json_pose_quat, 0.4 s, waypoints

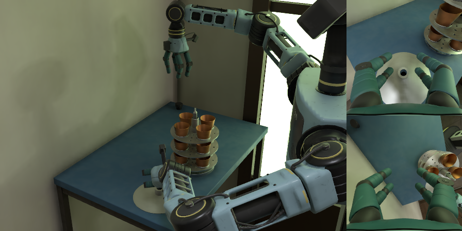R 502 -466 300, -3 -2 -100, -68 73 1, 50, tips 19 -33 131, 19 33 131, -19 32 131, -19 -32 131. L 495 -112 76, 37 -73 -58, -89 -45 0, 49, tips 19 33 131, 19 -32 131, -19 -32 131, -19 32 131. Base. Camera 247 927 825, 17 -88 -45, -98 -19 0
{"right": {"position": [0.502, -0.466, 0.300], "rotation": [0.016, 0.368, -0.930, 0.003], "gripper": 0.050, "thumb": [0.019, -0.033, 0.131], "index": [0.019, 0.033, 0.131], "middle": [-0.019, 0.032, 0.131], "ring": [-0.019, -0.032, 0.131]}, "left": {"position": [0.495, -0.112, 0.076], "rotation": [0.241, 0.755, -0.467, 0.391], "gripper": 0.049, "thumb": [0.019, 0.033, 0.131], "index": [0.019, -0.032, 0.131], "middle": [-0.019, -0.032, 0.131], "ring": [-0.019, 0.032, 0.131]}, "base": [0.000, 0.000, 0.000]}

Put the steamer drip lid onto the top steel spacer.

{"right": {"position": [0.506, -0.475, 0.301], "rotation": [0.000, 0.356, -0.935, 0.002], "middle": [-0.019, 0.033, 0.131]}, "left": {"rotation": [0.242, 0.754, -0.468, 0.392], "thumb": [0.019, 0.032, 0.131], "index": [0.019, -0.033, 0.131], "middle": [-0.019, -0.033, 0.131], "ring": [-0.019, 0.033, 0.131]}}
